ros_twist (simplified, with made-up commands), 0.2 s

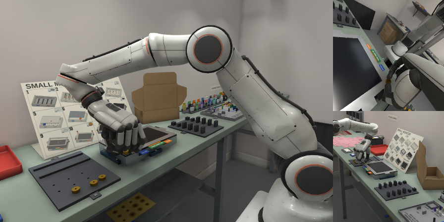R 517 191 39, -5 -1 -100, -87 -50 5, 6, tips 23 47 154, 27 85 156, 9 63 90, -13 59 81, -31 58 73. Base. Camera 11 531 339, 66 -71 -25, -73 -68 -2

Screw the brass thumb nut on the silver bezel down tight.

twist: {linear: {x: -0.004, y: -0.006, z: 0.003}, angular: {x: -0.01, y: 0.01, z: 1.48}}
gripper: {position: 0.000}
thumb: {thumb_x: 0.011, thumb_y: 0.062, thumb_z: -0.017}
index: {index_x: -0.003, index_y: -0.045, index_z: -0.019}
middle: {middle_x: -0.003, middle_y: -0.007, middle_z: 0.062}
ring: {ring_x: -0.003, ring_y: -0.005, ring_z: 0.054}
little: {little_x: 0.005, little_y: -0.014, little_z: 0.054}
cmd_vel: {linear: {x: 0.000, y: 0.000}, angular: {z: 0.00}}
